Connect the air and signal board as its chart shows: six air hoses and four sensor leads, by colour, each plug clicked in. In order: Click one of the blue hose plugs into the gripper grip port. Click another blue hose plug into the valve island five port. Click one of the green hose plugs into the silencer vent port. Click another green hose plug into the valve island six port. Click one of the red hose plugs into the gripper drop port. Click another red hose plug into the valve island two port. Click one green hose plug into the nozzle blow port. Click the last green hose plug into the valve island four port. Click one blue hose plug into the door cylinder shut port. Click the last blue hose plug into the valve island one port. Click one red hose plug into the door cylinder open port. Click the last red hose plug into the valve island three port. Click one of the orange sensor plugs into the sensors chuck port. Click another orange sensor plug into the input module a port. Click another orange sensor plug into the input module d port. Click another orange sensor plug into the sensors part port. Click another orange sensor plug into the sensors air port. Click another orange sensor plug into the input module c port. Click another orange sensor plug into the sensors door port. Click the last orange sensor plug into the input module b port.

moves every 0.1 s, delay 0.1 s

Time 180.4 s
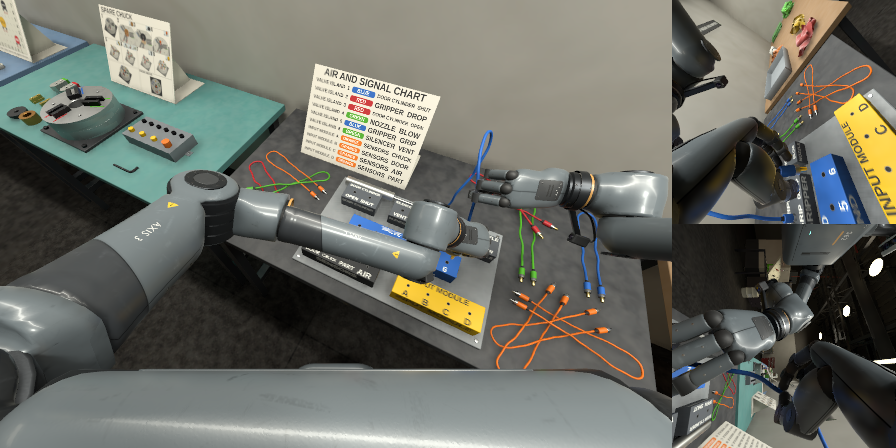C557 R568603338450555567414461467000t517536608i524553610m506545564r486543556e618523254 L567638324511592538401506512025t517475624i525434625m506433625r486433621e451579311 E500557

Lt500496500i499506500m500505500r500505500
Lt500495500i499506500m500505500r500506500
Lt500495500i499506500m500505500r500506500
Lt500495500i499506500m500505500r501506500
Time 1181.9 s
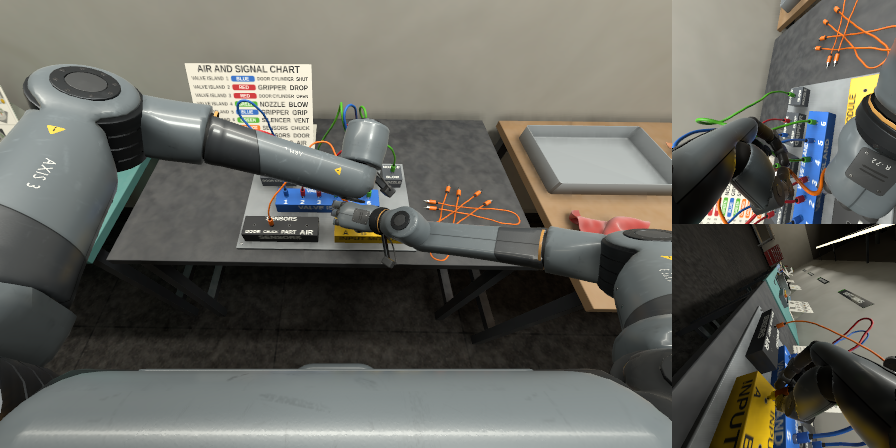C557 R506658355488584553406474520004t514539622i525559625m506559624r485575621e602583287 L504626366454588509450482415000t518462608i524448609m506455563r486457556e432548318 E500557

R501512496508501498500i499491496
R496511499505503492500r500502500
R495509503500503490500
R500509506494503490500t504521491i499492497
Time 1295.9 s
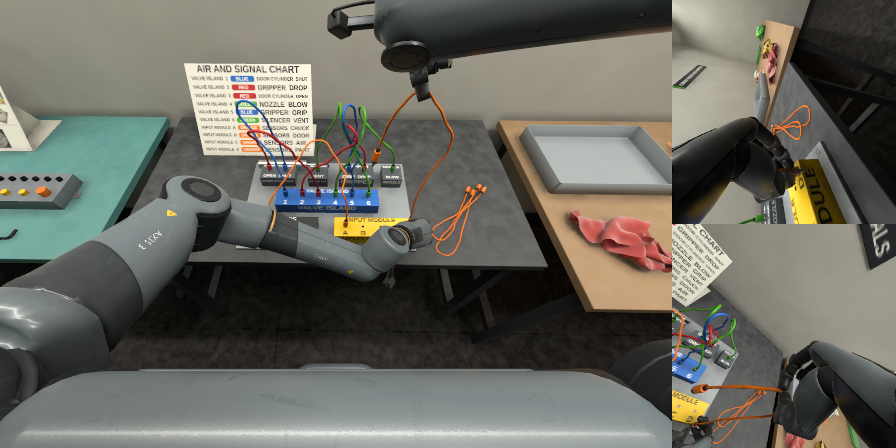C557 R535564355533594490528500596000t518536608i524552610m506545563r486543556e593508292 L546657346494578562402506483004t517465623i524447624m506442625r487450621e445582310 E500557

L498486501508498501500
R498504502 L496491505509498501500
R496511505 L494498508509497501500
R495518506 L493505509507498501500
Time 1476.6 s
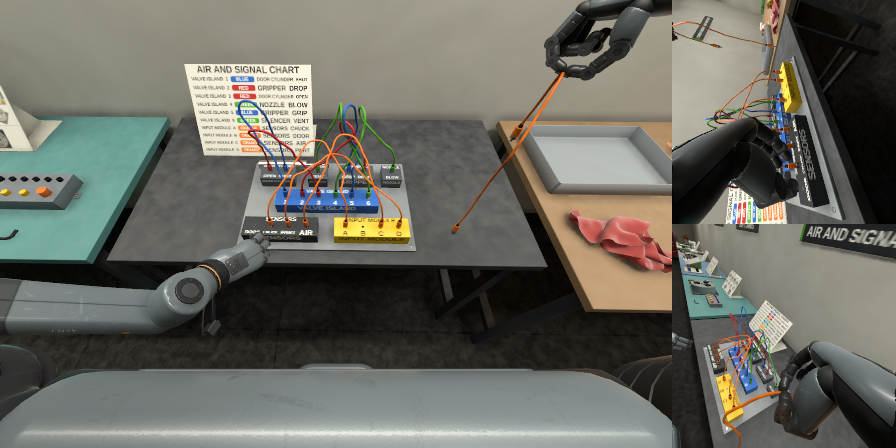C557 R587558358472594480443500582000t517537608i524551609m506545563r486542556e619523261 L445646326472573562411505454025t517474623i525433625m506433625r486432621e373551267 E500557

hold
hold
hold
hold
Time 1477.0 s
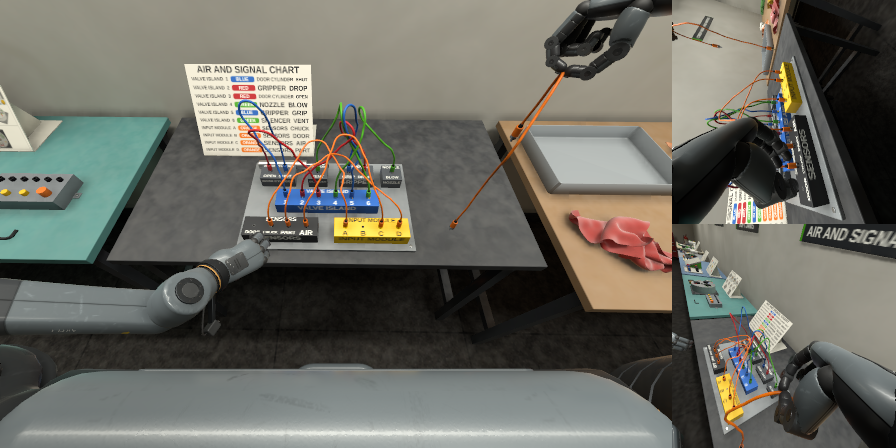C557 R587558358472594480443500582000t517537608i524551609m506545563r486542556e619523261 L445646326472573562411505454025t517474623i525433625m506433625r486432621e373551267 E500557

hold
hold
hold
hold
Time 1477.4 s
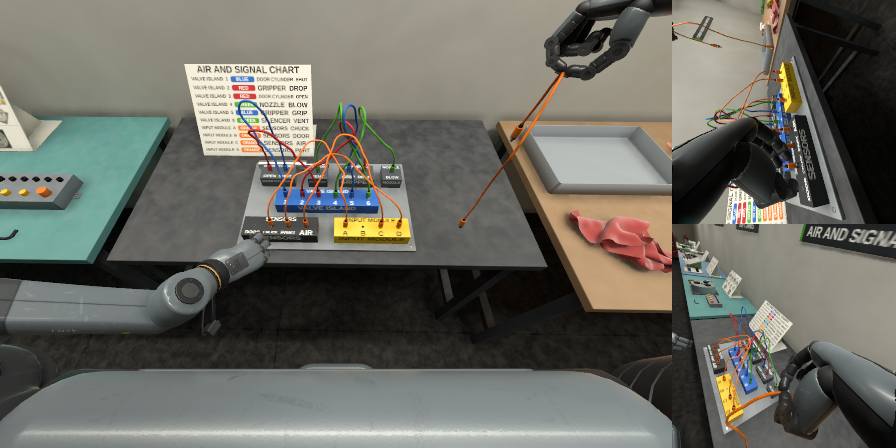C557 R587558358472594480443500582000t517537608i524551609m506545563r486542556e619523261 L445646326472573562411505454025t517474623i525433625m506433625r486432621e373551267 E500557

hold
hold
hold
hold
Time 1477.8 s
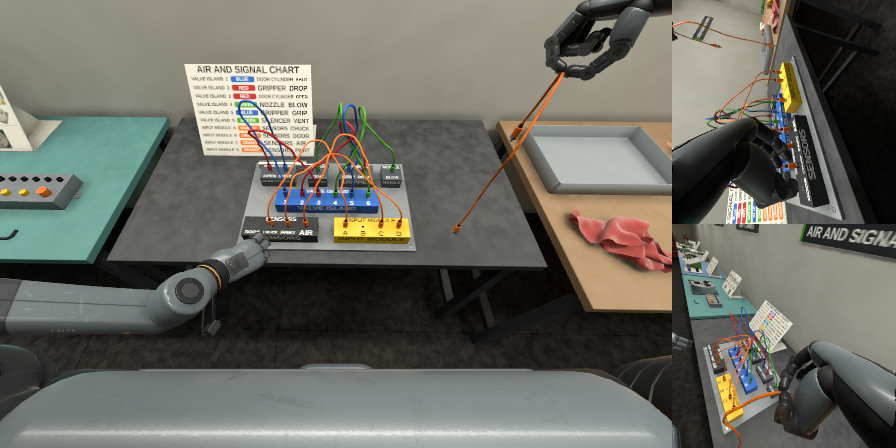C557 R587558358472594480443500582000t517537608i524551609m506545563r486542556e619523261 L445646326472573562411505454025t517474623i525433625m506433625r486432621e373551267 E500557

hold
hold
hold
hold
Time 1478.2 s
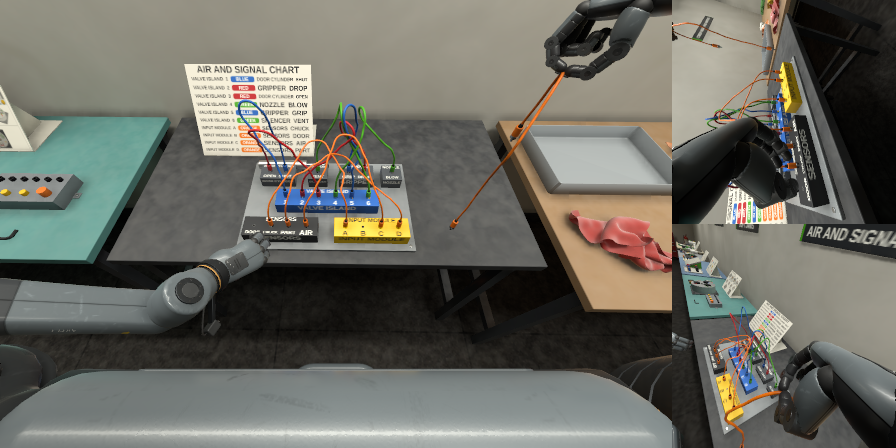C557 R587558358472594480443500582000t517537608i524551609m506545563r486542556e619523261 L445646326472573562411505454025t517474623i525433625m506433625r486432621e373551267 E500557

hold
hold
hold
hold
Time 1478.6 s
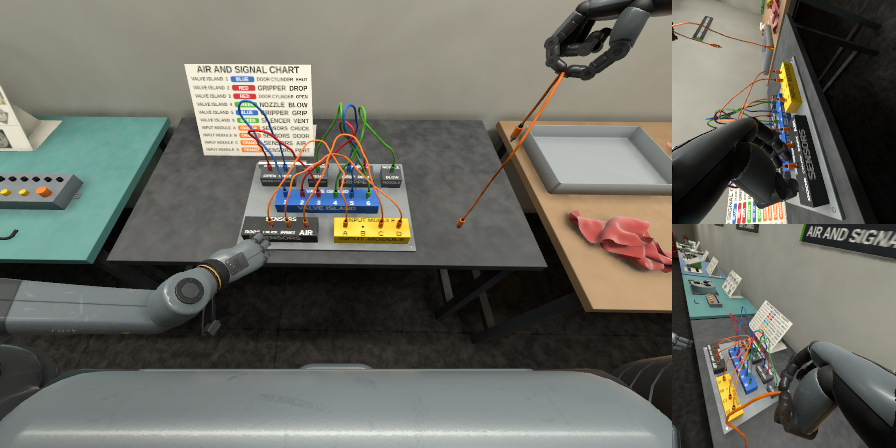C557 R587558358472594480443500582000t517537608i524551609m506545563r486542556e619523261 L445646326472573562411505454025t517474623i525433625m506433625r486432621e373551267 E500557

hold
hold
hold
hold
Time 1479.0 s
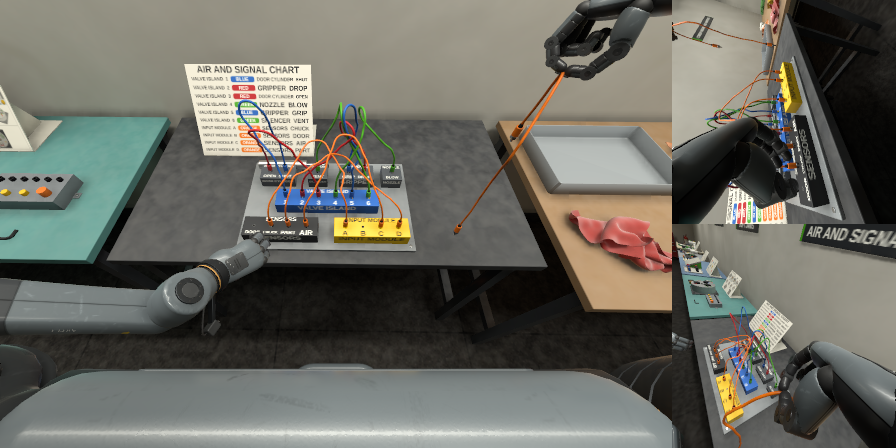C557 R587558358472594480443500582000t517537608i524551609m506545563r486542556e619523261 L445646326472573562411505454025t517474623i525433625m506433625r486432621e373551267 E500557

hold
hold
hold
hold
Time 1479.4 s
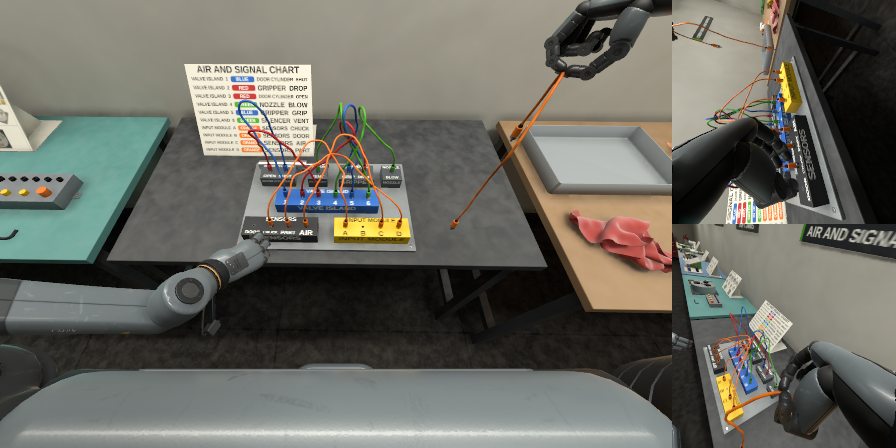C557 R587558358472594480443500582000t517537608i524551609m506545563r486542556e619523261 L445646326472573562411505454025t517474623i525433625m506433625r486432621e373551267 E500557

hold
hold
hold
hold
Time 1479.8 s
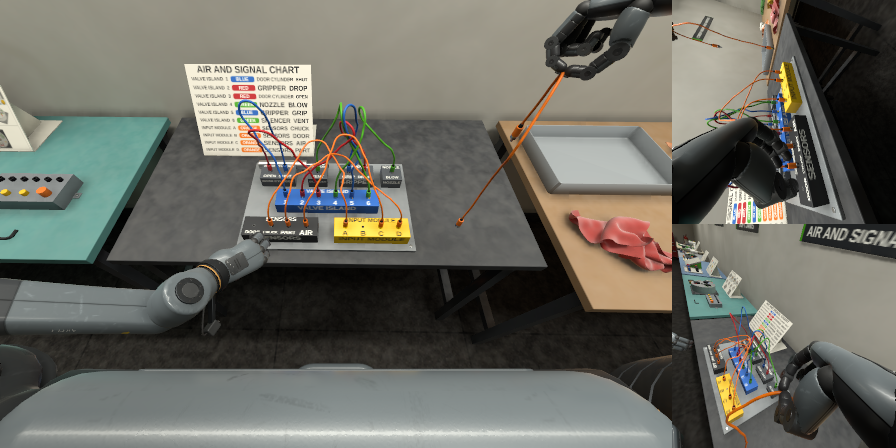C557 R587558358472594480443500582000t517537608i524551609m506545563r486542556e619523261 L445646326472573562411505454025t517474623i525433625m506433625r486432621e373551267 E500557

hold
hold
hold
hold
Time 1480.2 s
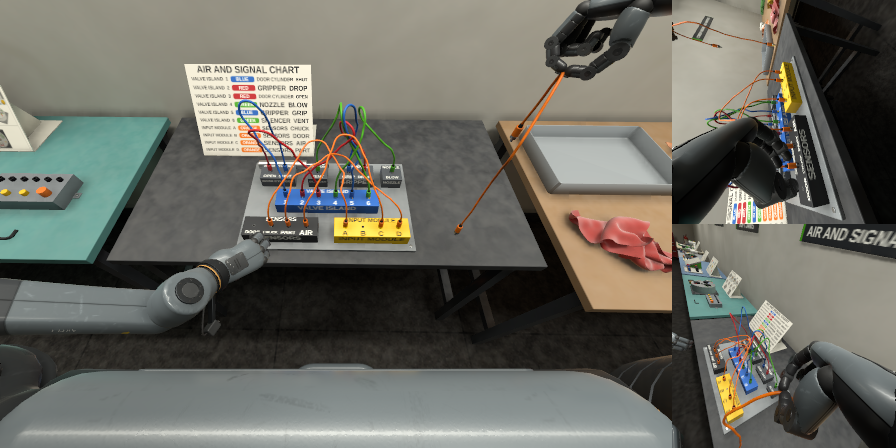C557 R587558358472594480443500582000t517537608i524551609m506545563r486542556e619523261 L445646326472573562411505454025t517474623i525433625m506433625r486432621e373551267 E500557

hold
hold
hold
hold
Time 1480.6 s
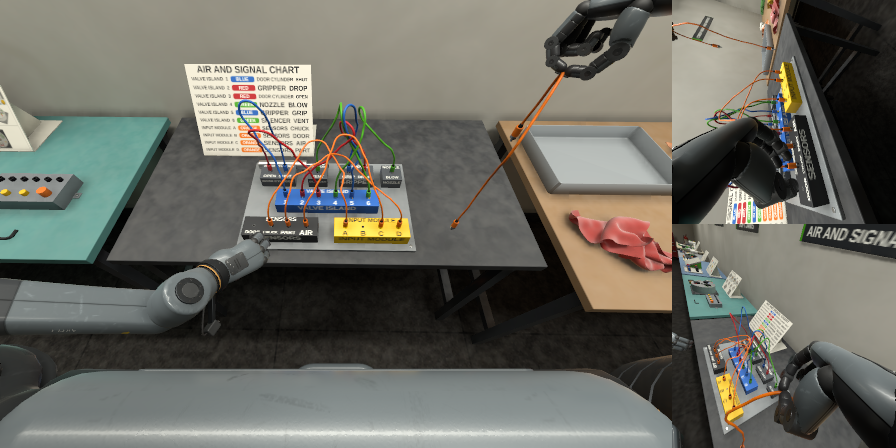C557 R587558358472594480443500582000t517537608i524551609m506545563r486542556e619523261 L445646326472573562411505454025t517474623i525433625m506433625r486432621e373551267 E500557

hold
hold
hold
hold
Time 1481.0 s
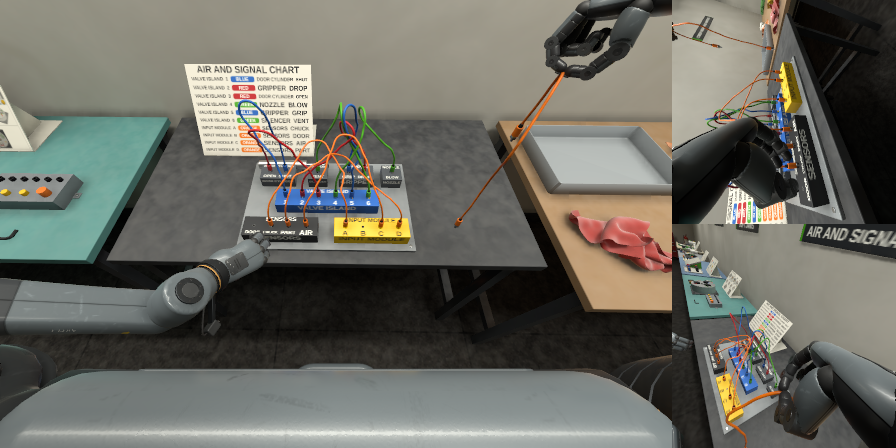C557 R587558358472594480443500582000t517537608i524551609m506545563r486542556e619523261 L445646326472573562411505454025t517474623i525433625m506433625r486432621e373551267 E500557

hold
hold
hold
hold
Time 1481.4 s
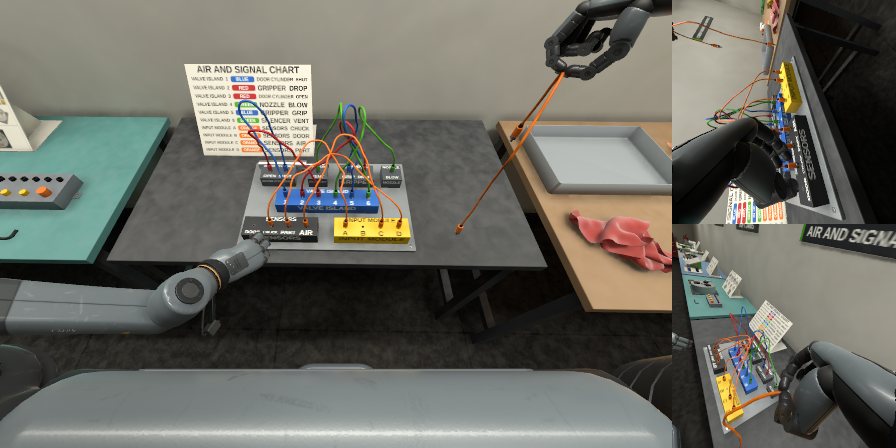C557 R587558358472594480443500582000t517537608i524551609m506545563r486542556e619523261 L445646326472573562411505454025t517474623i525433625m506433625r486432621e373551267 E500557

hold
hold
hold
hold
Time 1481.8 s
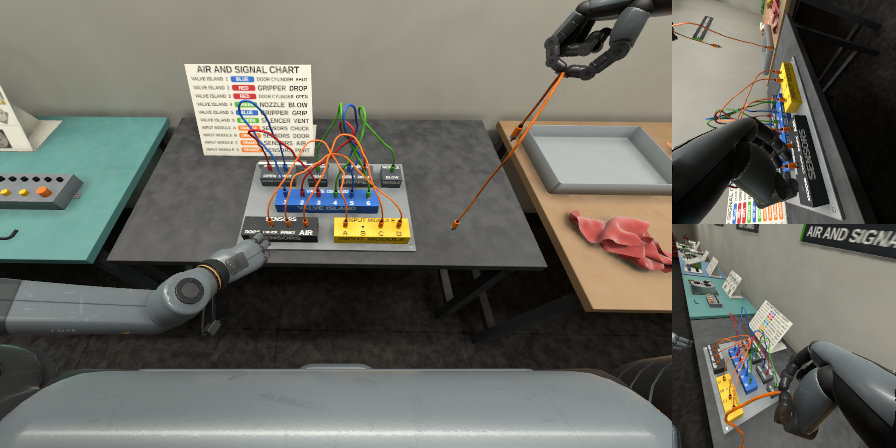C557 R587558358472594480443500582000t517537608i524551609m506545563r486542556e619523261 L445646326472573562411505454025t517474623i525433625m506433625r486432621e373551267 E500557

hold
hold
hold
hold
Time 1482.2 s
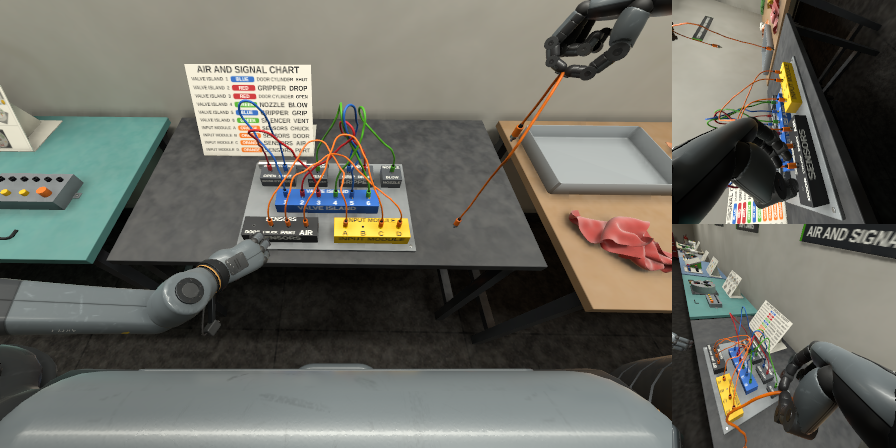C557 R587558358472594480443500582000t517537608i524551609m506545563r486542556e619523261 L445646326472573562411505454025t517474623i525433625m506433625r486432621e373551267 E500557

hold
hold
hold
hold
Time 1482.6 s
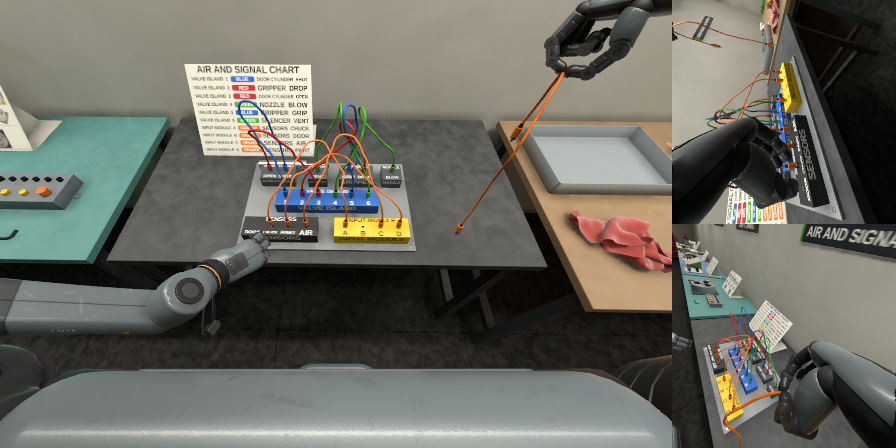C557 R587558358472594480443500582000t517537608i524551609m506545563r486542556e619523261 L445646326472573562411505454025t517474623i525433625m506433625r486432621e373551267 E500557

hold
hold
hold
hold
